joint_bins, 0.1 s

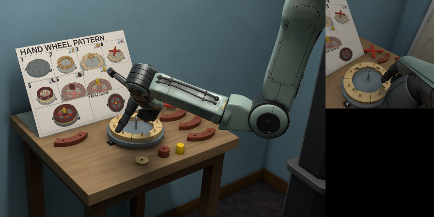R joints -45 0 103 -41 -95 113, 492 209 119, 34 19 -92, 41 -91 -4, 74, tips 19 -10 148, 20 115 150, 8 53 90, -13 48 80. Torso joints 839. Base. Camera -701 858 854, 75 -48 -45, -51 -86 6

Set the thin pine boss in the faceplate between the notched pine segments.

124 120 129 127 136 128 134 128 129 128 128 125 128 128 128 128 128 128 128 128 128 128 128
